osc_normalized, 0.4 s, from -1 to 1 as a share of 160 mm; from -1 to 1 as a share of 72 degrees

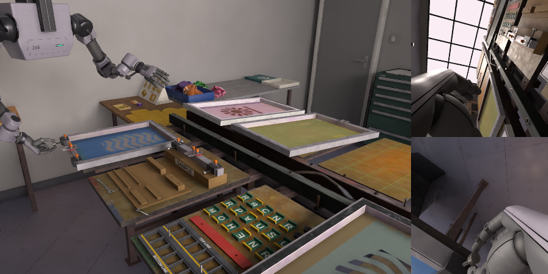R 89 -74 13, 37 93 2, -3 3 -100, 10, tips 13 29 124, 22 62 125, 5 45 63, -12 43 56, -28 41 51. L 427 413 282, 42 53 -74, -90 36 -26, 96, tips 15 12 123, 26 -105 124, 5 -106 125, -16 -106 122, -40 -102 103. Base. Camera 1662 -883 668, -54 76 -36, 81 58 0

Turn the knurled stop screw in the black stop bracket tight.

[0.006, -0.008, -0.008, -0.136, -0.340, 0.001, 0.78, 0.006, 0.002, -0.001, 0.002, 0.013, 0.000, 0.000, -0.002, 0.047, -0.001, -0.007, 0.031, 0.006, -0.016, 0.042, 0.000, 0.000, 0.000, 0.000, 0.000, 0.000, -1.00, 0.000, 0.000, 0.000, 0.000, 0.000, 0.000, 0.000, 0.000, 0.000, 0.000, 0.000, 0.000, 0.000, 0.000, 0.000, 0.000, 0.000, 0.000]
